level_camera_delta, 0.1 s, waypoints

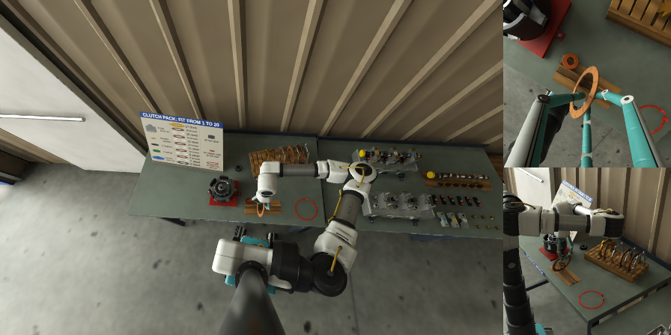R 62 999 251, 0 100 0, 100 0 1, 9, tips 0 -11 199, 9 6 200, -10 6 200. Base. Camera 1116, 0 91 42, 100 0 0

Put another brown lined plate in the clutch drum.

R553518500500500500503t500498500i501501500m499500500 B500500500
